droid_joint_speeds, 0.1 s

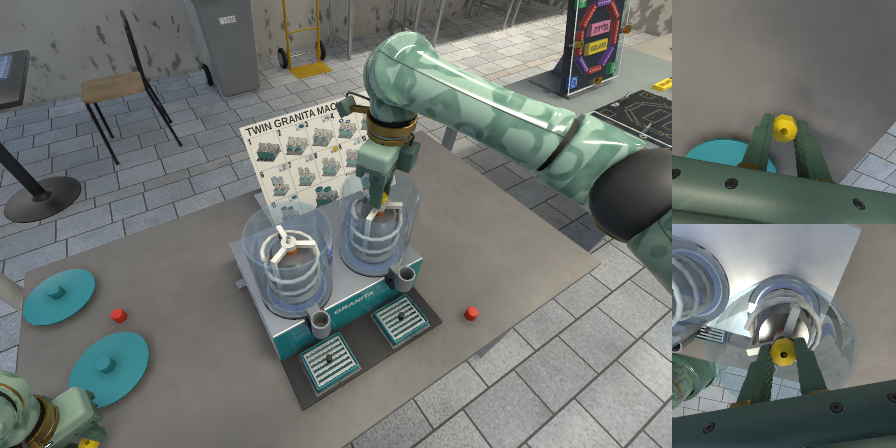R joints 86 16 -73 77 118 -124 -139, 550 -76 280, 1 0 -100, 87 -50 0, 23. L joints 9 87 -58 126 61 -58 114, 221 395 51, 0 0 -100, -69 73 0, 23. Torso joints 316. Base. Head 0 49. Camera 153 0 656, 66 0 -75, 0 -100 0

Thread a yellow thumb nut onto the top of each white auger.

[0.00, 0.00, 0.00, 0.00, 0.00, 0.00, 0.00, 1.00, 0.21, -0.79, 0.05, 0.12, 0.10, -1.12, 0.52, 1.00, 0.000, 0.000, 0.000, 0.00, 0.00, 0.00]
